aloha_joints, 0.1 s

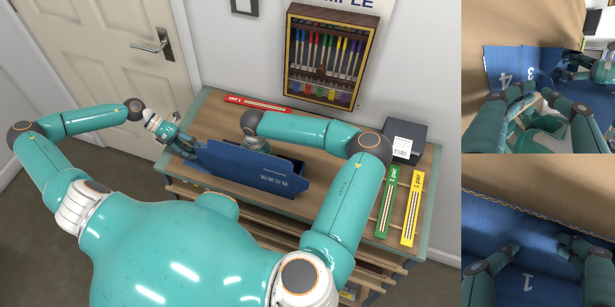R joints 98 33 -86 100 88 -77 154, 408 4 877, 1 -1 -100, 39 -92 1, 59, tips 0 -39 146, 12 37 147, -12 38 147. L joints 44 83 -50 110 -43 49 -81, 384 197 905, -1 -82 -58, 4 -58 82, 8, tips 0 13 145, 12 -12 147, -12 -12 146. Torso joints 470. Base. Camera -128 -234 1855, 48 29 -83, 39 -92 -9
[0.760, 1.441, -0.878, 1.915, -0.752, 0.864, -1.406, 0.06, 0.000, 0.013, 0.145, 0.012, -0.012, 0.147, -0.012, -0.012, 0.146, 1.705, 0.582, -1.502, 1.740, 1.536, -1.343, 2.685, 0.47, 0.000, -0.039, 0.146, 0.012, 0.037, 0.147, -0.012, 0.038, 0.147, 0.470, 0.000, 0.000, 0.000]

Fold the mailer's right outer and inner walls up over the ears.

[0.882, 1.486, -0.931, 1.920, -0.881, 0.934, -1.249, 0.06, 0.000, 0.013, 0.145, 0.012, -0.012, 0.147, -0.012, -0.012, 0.146, 1.693, 0.578, -1.513, 1.736, 1.522, -1.331, 2.685, 0.48, 0.000, -0.041, 0.146, 0.012, 0.038, 0.147, -0.012, 0.036, 0.147, 0.469, 0.000, 0.000, 0.000]
